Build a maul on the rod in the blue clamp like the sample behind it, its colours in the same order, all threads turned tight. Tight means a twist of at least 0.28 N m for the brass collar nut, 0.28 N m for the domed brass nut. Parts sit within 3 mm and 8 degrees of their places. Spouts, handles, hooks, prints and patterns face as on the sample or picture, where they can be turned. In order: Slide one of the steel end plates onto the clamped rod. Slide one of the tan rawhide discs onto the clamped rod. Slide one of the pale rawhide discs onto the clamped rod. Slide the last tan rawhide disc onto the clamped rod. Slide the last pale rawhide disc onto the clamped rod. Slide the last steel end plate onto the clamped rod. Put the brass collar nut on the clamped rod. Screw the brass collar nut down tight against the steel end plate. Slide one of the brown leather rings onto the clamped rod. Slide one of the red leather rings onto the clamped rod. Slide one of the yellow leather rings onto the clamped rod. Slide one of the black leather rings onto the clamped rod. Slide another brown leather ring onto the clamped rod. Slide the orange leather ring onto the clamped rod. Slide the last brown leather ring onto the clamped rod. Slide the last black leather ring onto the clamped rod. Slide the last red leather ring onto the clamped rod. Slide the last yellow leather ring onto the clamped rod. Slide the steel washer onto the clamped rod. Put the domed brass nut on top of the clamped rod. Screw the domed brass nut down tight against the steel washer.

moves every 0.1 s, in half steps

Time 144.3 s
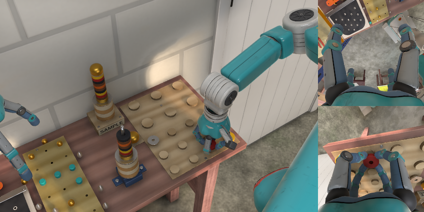C548 R534699392499600499408500539026t500481622i519500622m500521622r480500622e591635436 L437610329500600501561499579126t500573623i573500623m500427623r427500623e458572260

R461430484
R446420482
R442420477e438458486
R438422475
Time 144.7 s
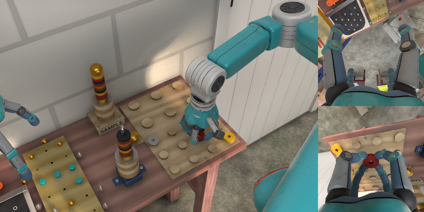C548 R525685389499600500408500539026t500481622i519500622m500520622r480500622e580628434 L437610329500600501561499579126t500573623i573500623m500427623r427500623e458572261

R434426475
R432428474
R432430474
R429430473
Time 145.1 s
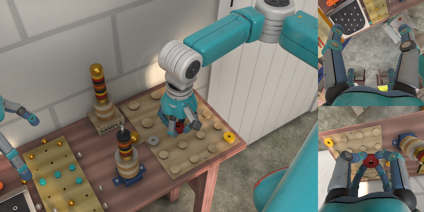C548 R509668383500600500408500539026t500481622i519500622m500520622r480500622e566620428 L437610329500600501561499579126t500573623i573500623m500427623r427500623e458572261

R426432473
R424438473
R423442470
R423450470
